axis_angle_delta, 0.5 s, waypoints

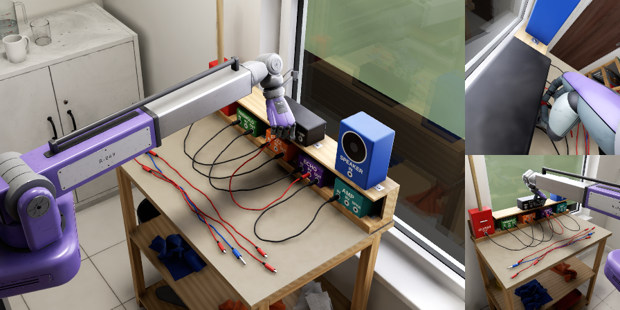R 793 266 987, 2 18 -98, 12 -98 -18, 0, tips 14 39 103, 19 58 103, 7 32 70, -8 29 65, -17 31 57. Base. Camera 221 -1122 2053, 22 76 -61, 96 -28 0

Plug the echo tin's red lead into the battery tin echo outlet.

position: 0.5 0.2 0.0; rotation: 0.27 -0.60 0.75 0.3; thumb: 0.0 0.6 -0.4; index: 0.1 -0.6 -0.4; middle: 0.0 0.0 0.1; ring: 0.0 0.0 -0.1; little: 0.1 0.0 0.0
